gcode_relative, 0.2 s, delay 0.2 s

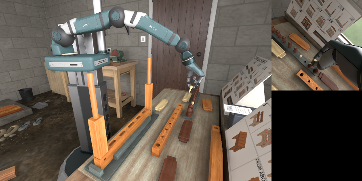R 4 736 957, -15 -17 -97, 16 97 -19, 2, tips 15 34 124, 16 58 125, 7 44 64. Base. Camera 773 577 1199, -92 -20 -34, -21 98 -2

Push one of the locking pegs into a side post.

G91 G1 X36.9 Y-40.1 Z12.1 A-0.1 B3.1 C-11.9 S0.0
